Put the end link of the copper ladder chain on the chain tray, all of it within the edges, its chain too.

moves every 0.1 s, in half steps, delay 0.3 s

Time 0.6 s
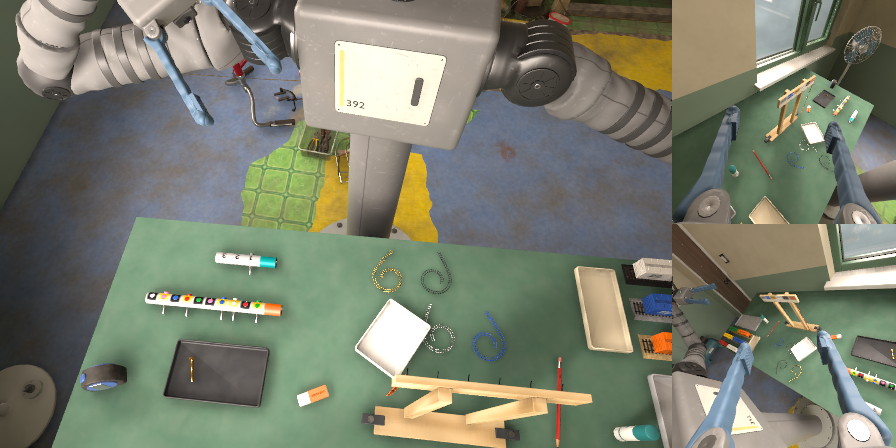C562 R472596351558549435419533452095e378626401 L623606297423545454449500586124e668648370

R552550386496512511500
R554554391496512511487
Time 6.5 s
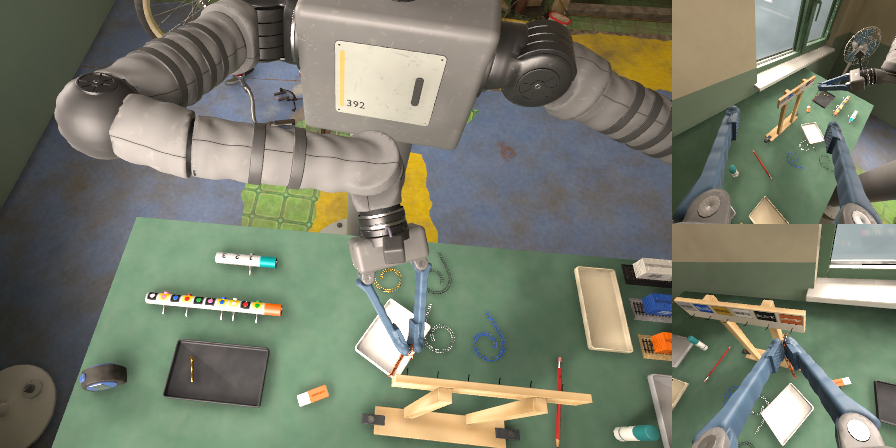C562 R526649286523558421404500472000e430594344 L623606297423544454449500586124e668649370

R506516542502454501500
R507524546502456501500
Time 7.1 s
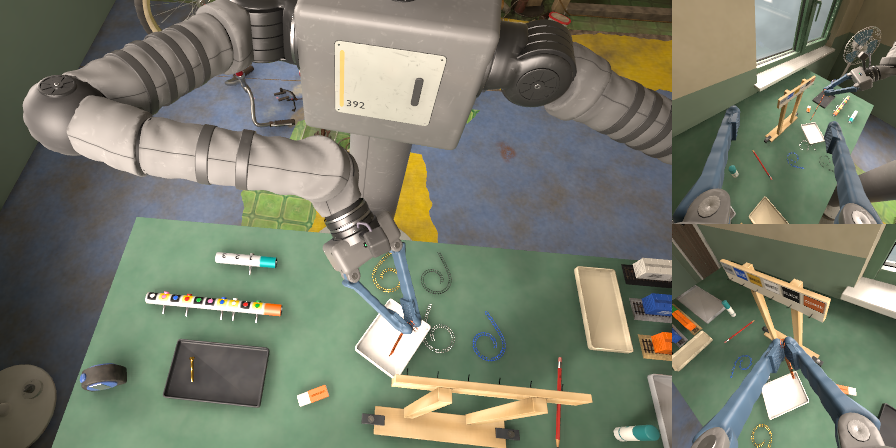C562 R527652295550559437422499437000e414601351 L623606297423544454449500586124e668649370

R504550522502458501500
R502534513502470499500
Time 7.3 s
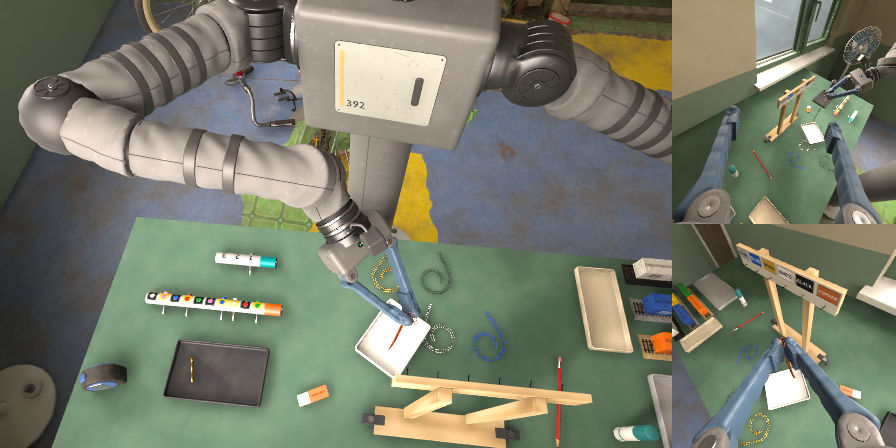C562 R528655299557560445431499428000e411603353 L623606297423544454449500586124e668649370

hold
R499504502
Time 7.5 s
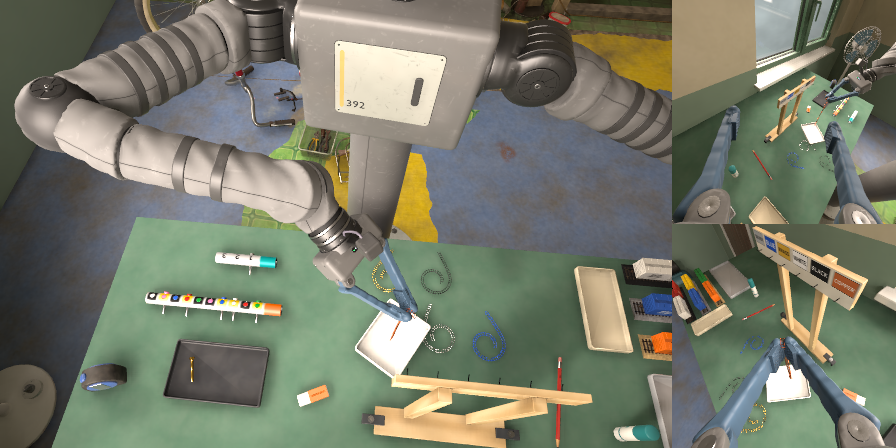C562 R528659302564561453442499419000e408605355 L623606297423544454449500586124e668649370

hold
hold
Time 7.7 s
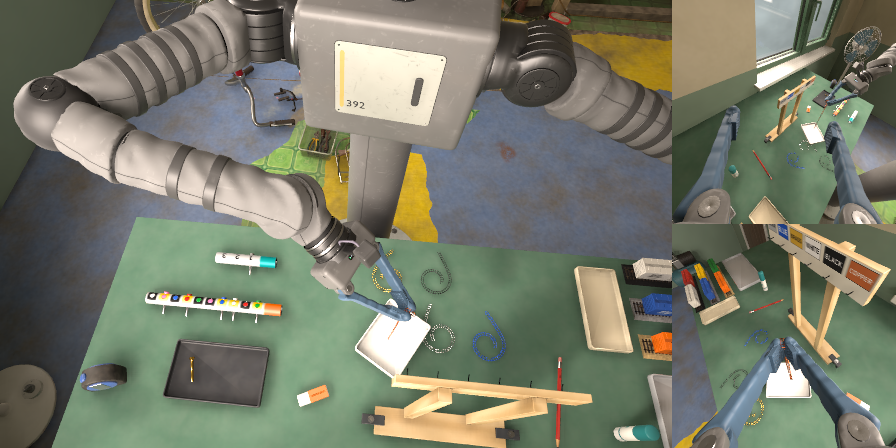C562 R528662303568561460449500414000e407605356 L623606297423544454449500586124e668649370

hold
hold
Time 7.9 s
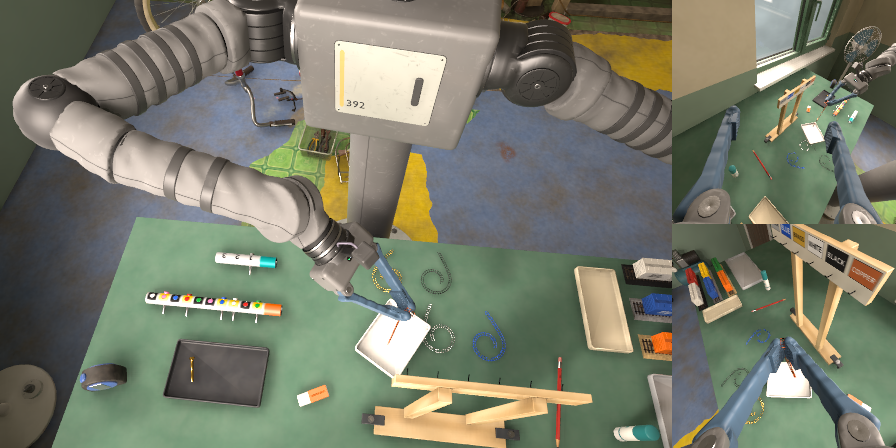C562 R528662303569561461450500413000e406605356 L623606297423544454449500586124e668649370

R502540501
R502578501
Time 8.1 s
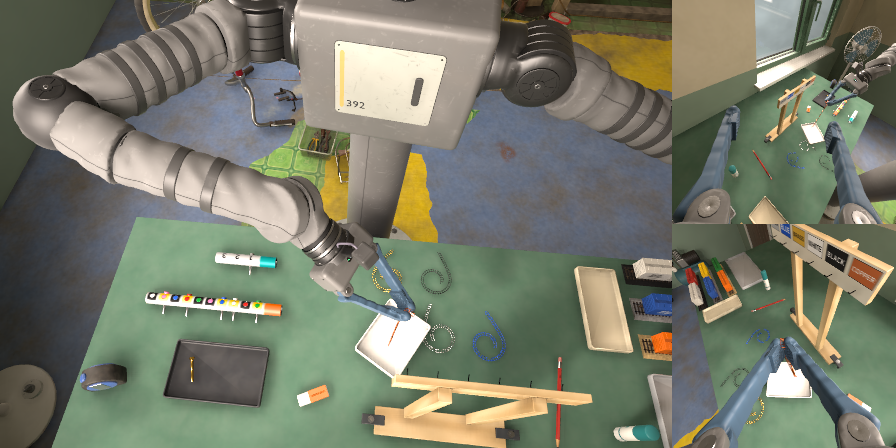C562 R528662303569561461450500413000e406605356 L623606297423544454449500586124e668649370

R502610501e503586484
R500614500e504590489
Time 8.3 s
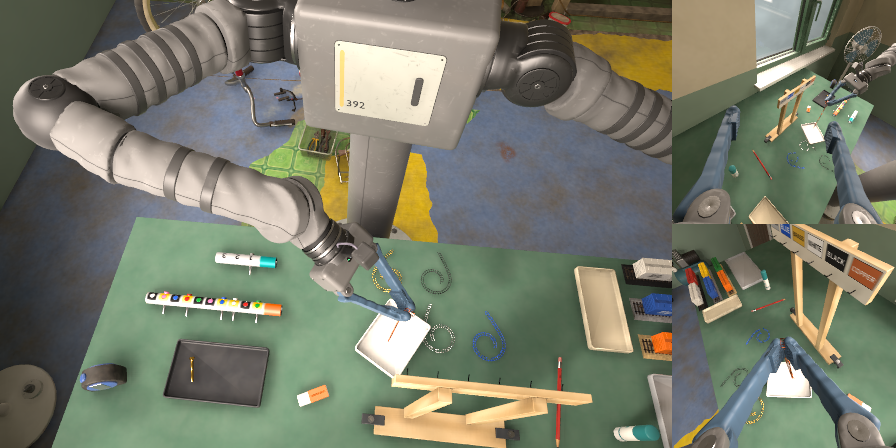C562 R528663303569561461450500413000e406605356 L623606297423544454449500586124e668649370

R502616501e504592493
R499616502e505596497
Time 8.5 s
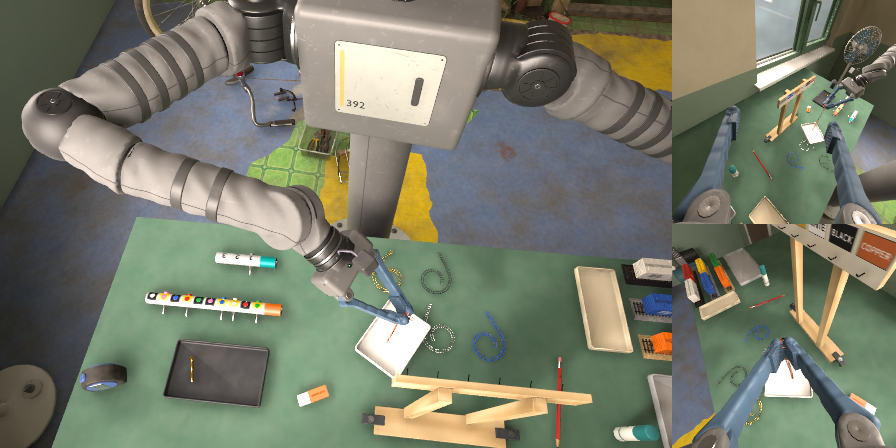C562 R528671303569561461450501413000e407610355 L623606297423544454449500586124e668649370

R501616502e506598502
R502614507e508598509
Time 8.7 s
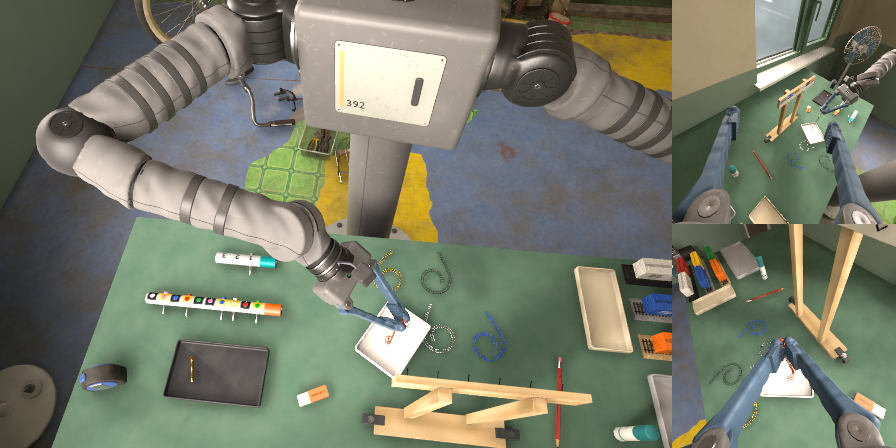C562 R529681303569561461450501413000e407617354 L623606297423544454449500586124e668649370

R505610516e509598513
R509602526e508606523
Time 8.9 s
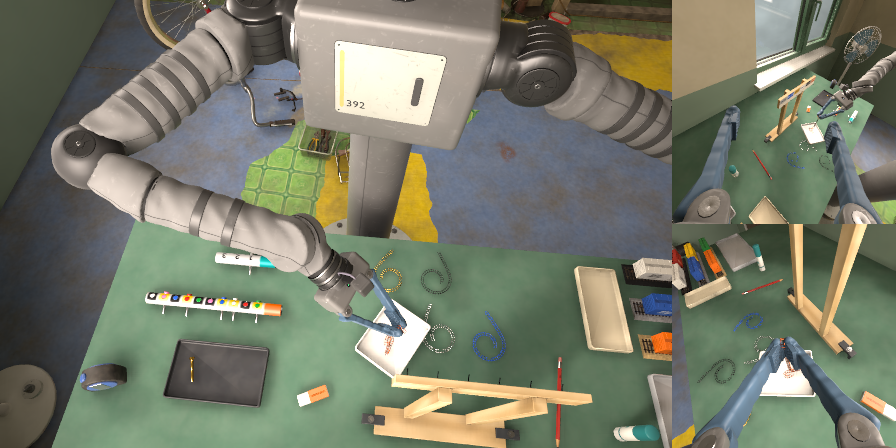C562 R529691303569561461450501413000e407626354 L623606297423544454449500586124e668649370

R513590533e507606531
R514574536e508600536
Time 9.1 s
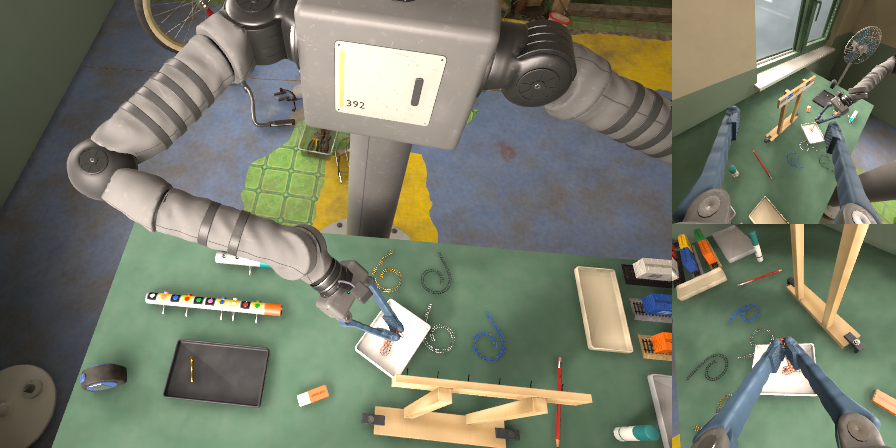C562 R529701303569561461450501413000e408634354 L623606297423544454449500586124e668649370

R512556529e506580533
R507540519e504558526
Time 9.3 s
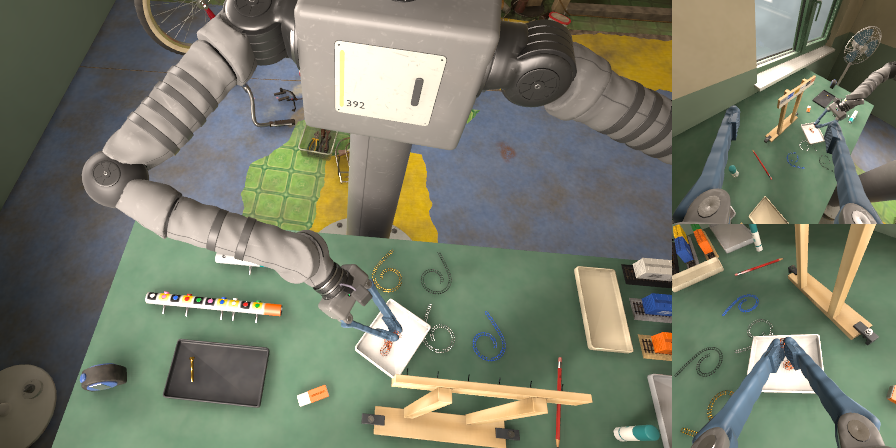C562 R530710306569561461450501413000e409643355 L623606297423544454449500586124e668649370

R503522509e504534516
R501510504e501514509
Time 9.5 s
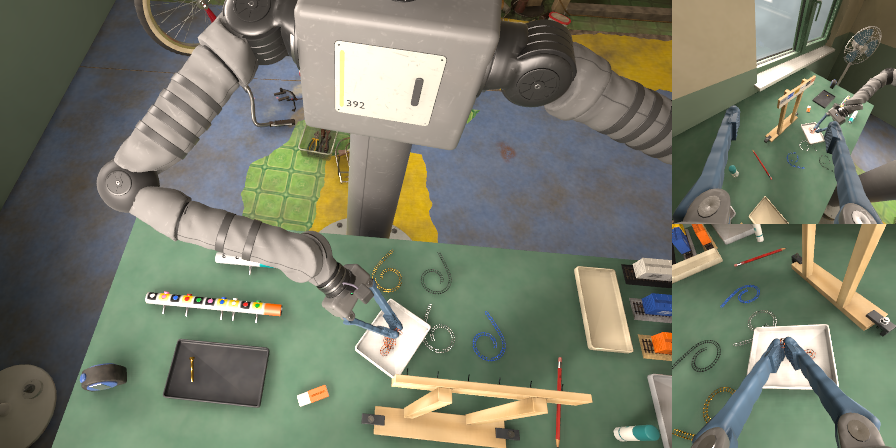C562 R531716309569561461450501413000e410652358 L623606297423544454449500586124e668649370

Re499504502
hold
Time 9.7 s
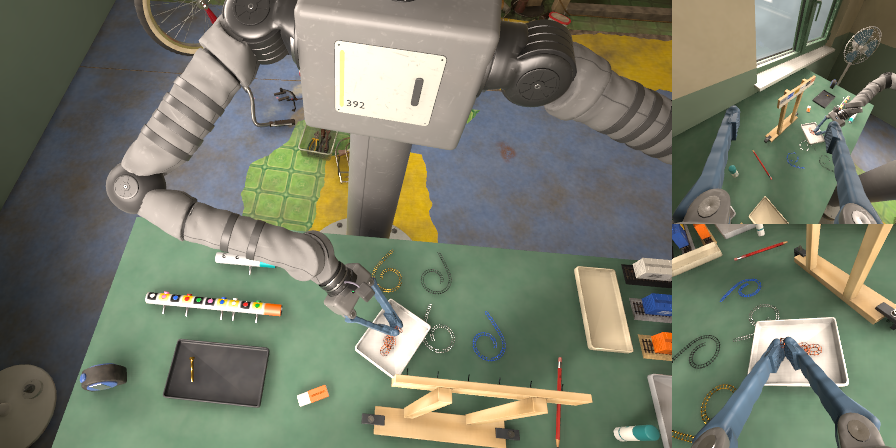C562 R532719310569561461450501413000e410658361 L623606297423544454449500586124e668649370

hold
hold
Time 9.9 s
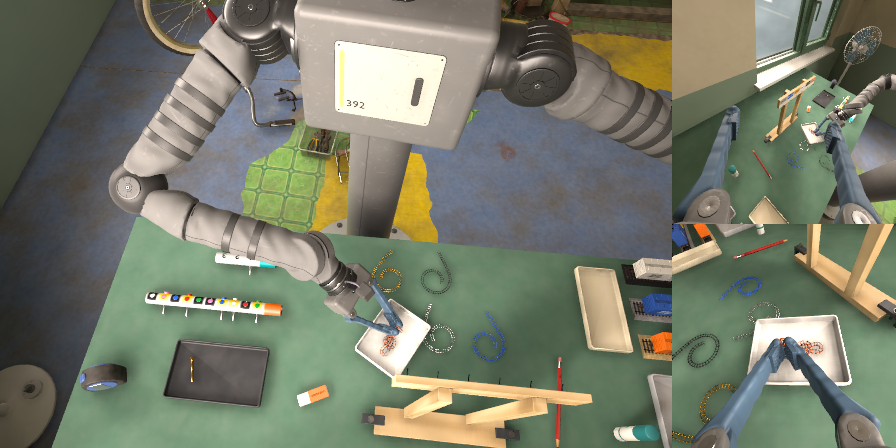C562 R532720311569561461450500413000e410659362 L623606297423544454449500586124e668649370

R500500500500500500531
hold
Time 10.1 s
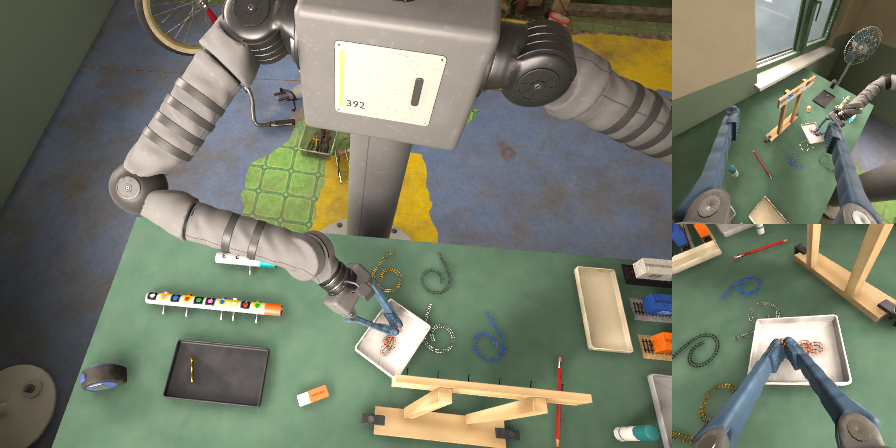C562 R532720311569561461450500413000e410659362 L623606297423544454449500586124e668649370

hold
hold
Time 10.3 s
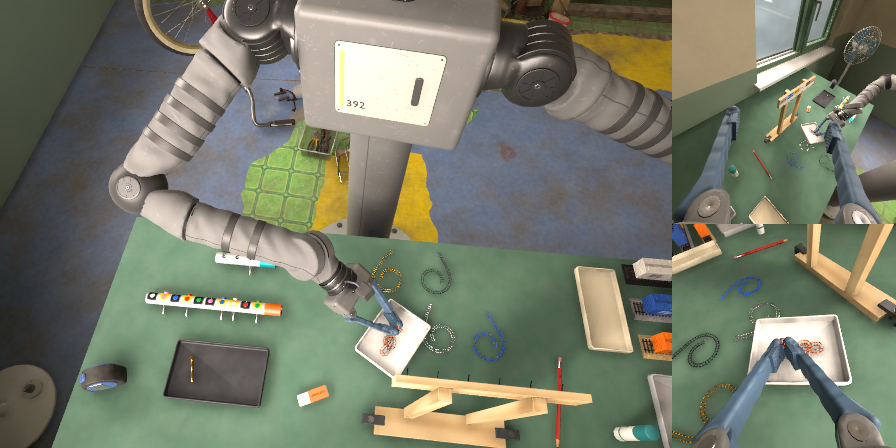C562 R532720311569561461450500413000e410659362 L623606297423544454449500586124e668649370

hold
hold
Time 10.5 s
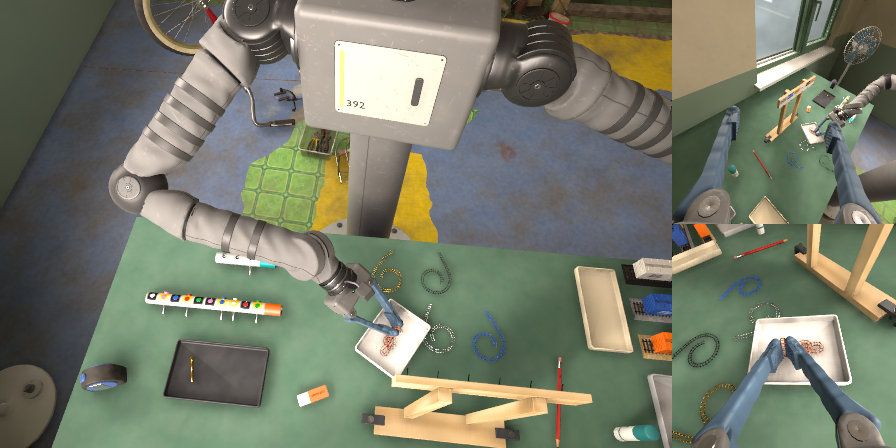C562 R532720311569561461450500413012e410659362 L623606297423544454449500586124e668649370

hold
R498480501
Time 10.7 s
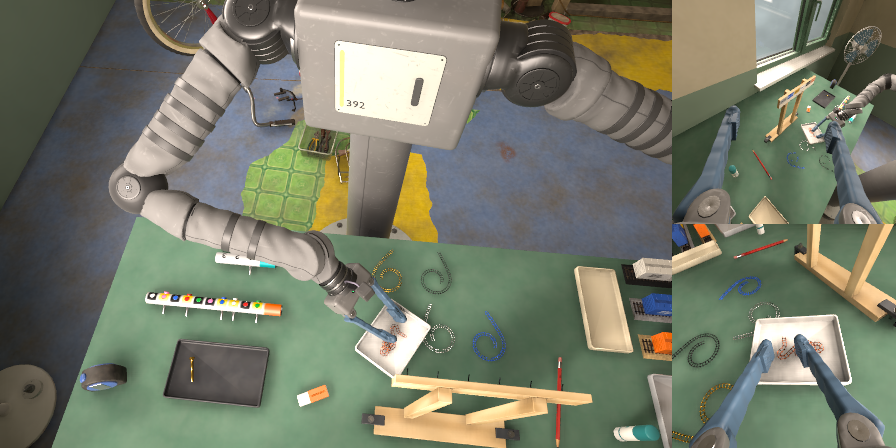C562 R532720311569561461450500413031e410659362 L623606297423544454449500586124e668649370

R495454503500500500516
R483420509e472446496
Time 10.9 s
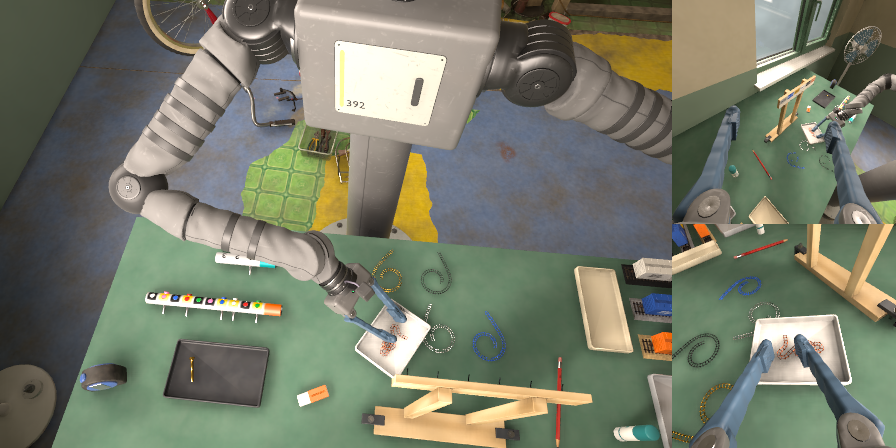C562 R532720311569561461450500413031e410659362 L623606297423544454449500586124e668649370

R468396517500500500531e457426504
R452386527e445412516
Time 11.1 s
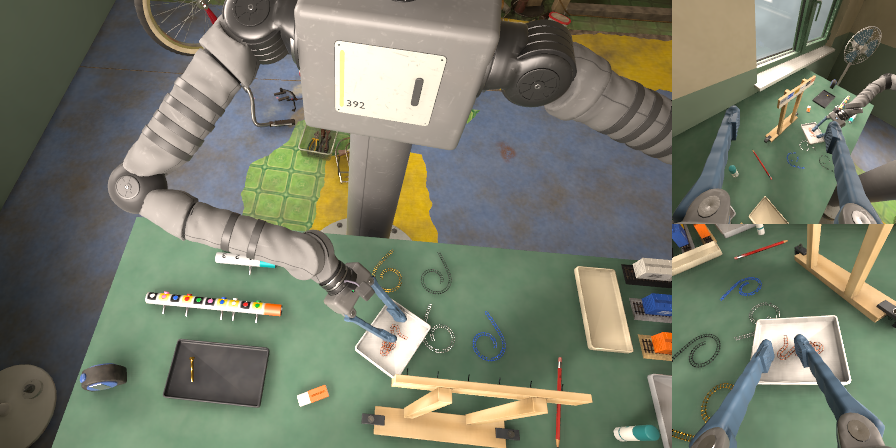C562 R532718311569561460450500413031e410659362 L623606297423544454449500586124e668649370

R444388533e439410529
R456416528
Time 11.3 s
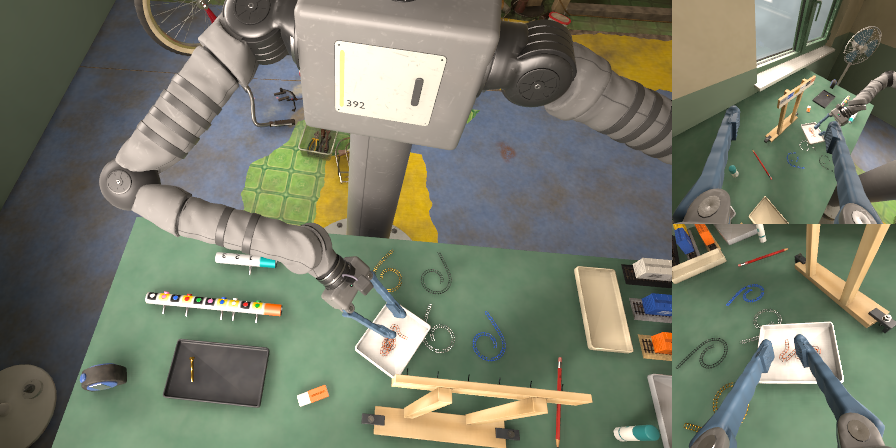C562 R530711312569561460450500414033e408655362 L623606297423544454449500586124e668649370

R474452517
hold
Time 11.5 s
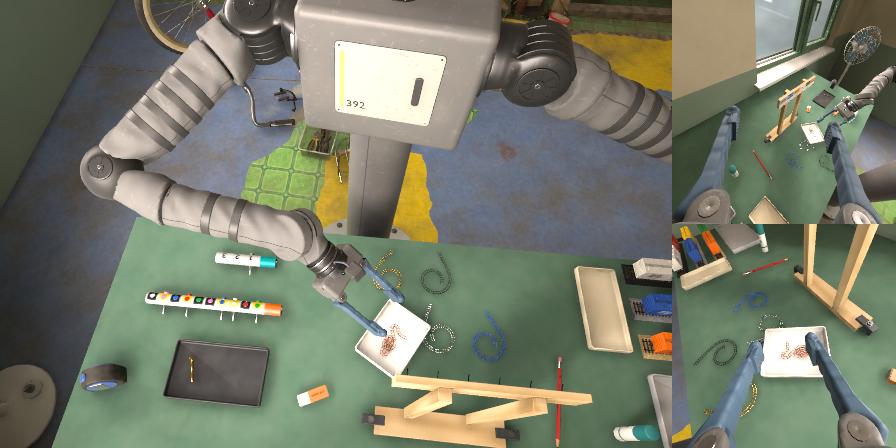C562 R526701314569561460450500414062e403648363 L623606297423544454449500586124e668649370

hold
hold
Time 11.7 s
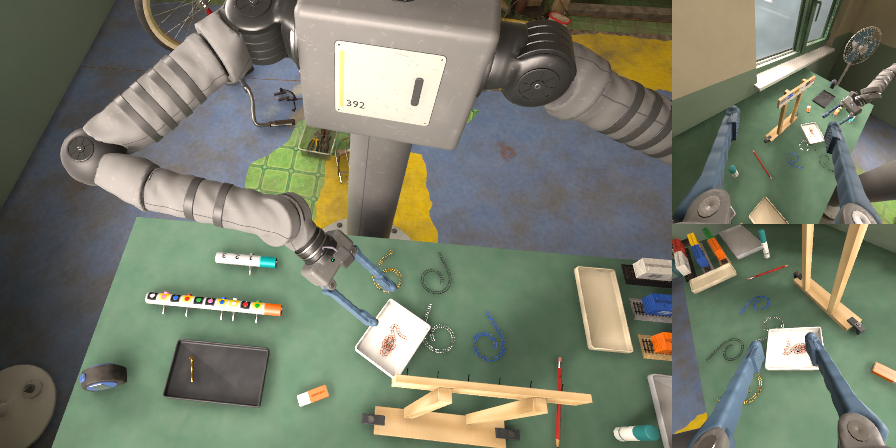C562 R521694317569561460450500414062e398641366 L623606297423544454449500586124e668649370

hold
hold
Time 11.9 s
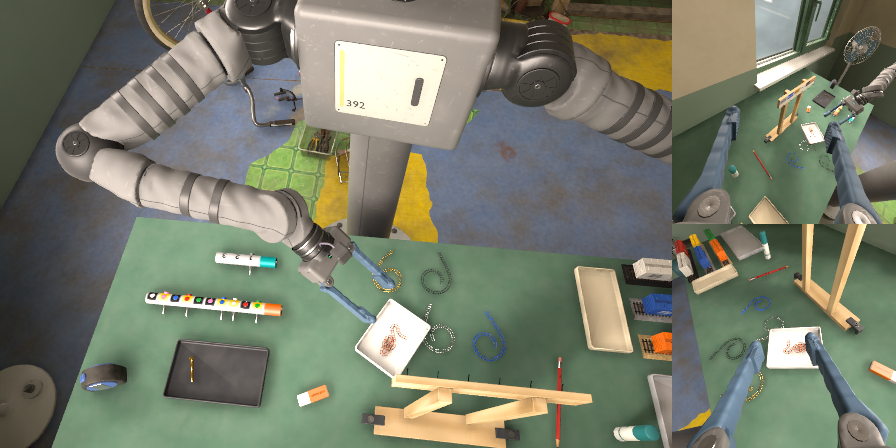C562 R521692317569561460450500414062e397639366 L623606297423544454449500586124e668649370

hold
hold
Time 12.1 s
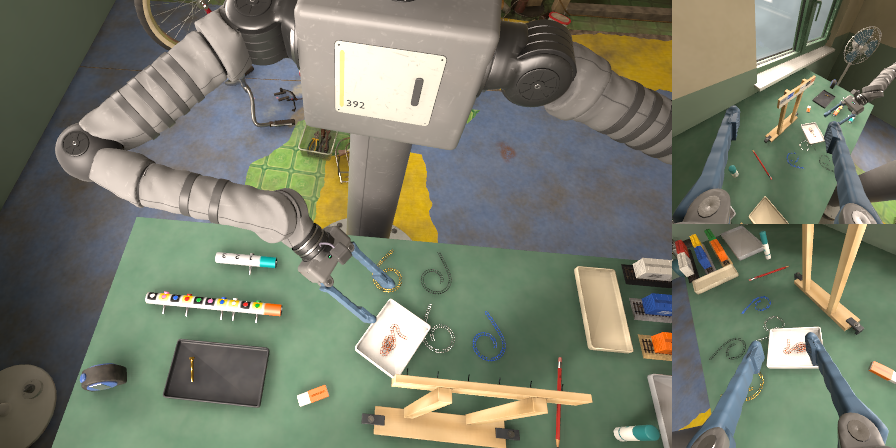C562 R521692317569561460450500413062e397639366 L623606297423544454449500586124e668649370

hold
hold
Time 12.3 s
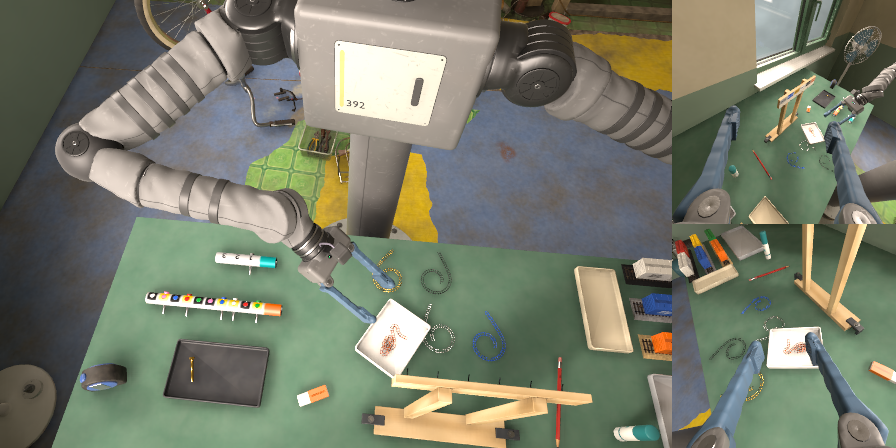C562 R521692317569561460450500413062e397639366 L623606297423544454449500586124e668649370

hold
hold
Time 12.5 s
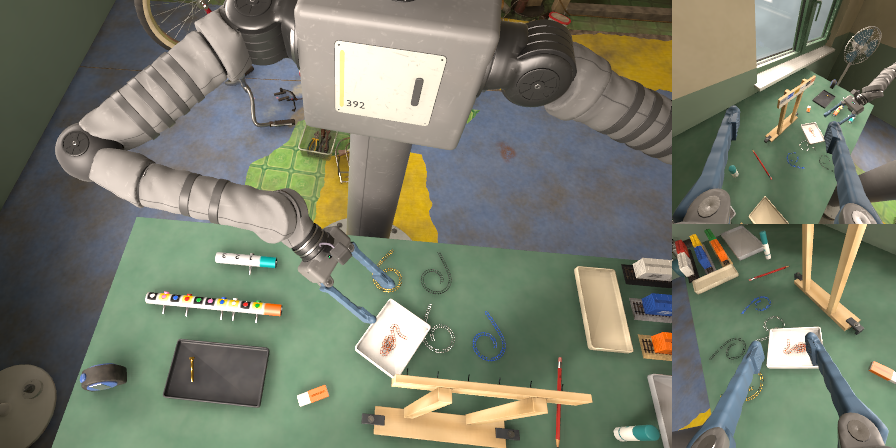C562 R521692317569561460450500413062e397639366 L623606297423544454449500586124e668649370

hold
hold
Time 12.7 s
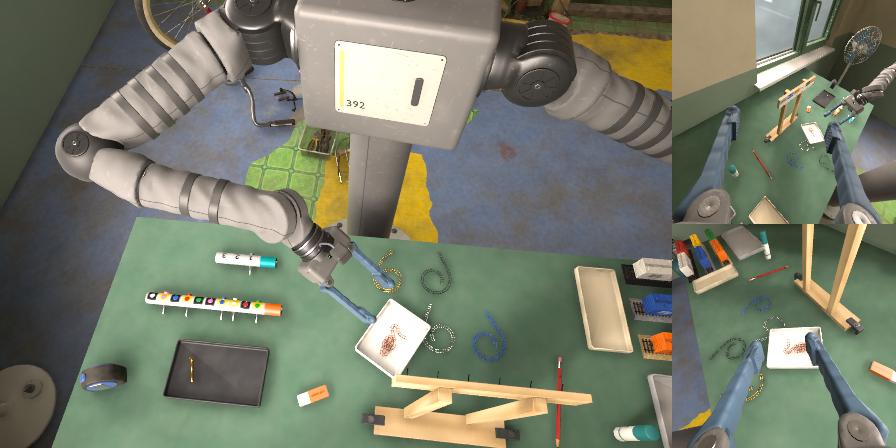C562 R521692317569561460450500413062e397639366 L623606297423544454449500586124e668649370

done
